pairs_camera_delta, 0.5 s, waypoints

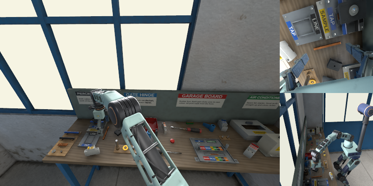R -266 260 753, 1 88 47, 3 -47 88, 130. Base. Camera 1506, 0 -89 -47

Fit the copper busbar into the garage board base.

position x=+0 y=+46 z=+27 rotation rx=+0.0 ry=+0.4 rz=+0.2
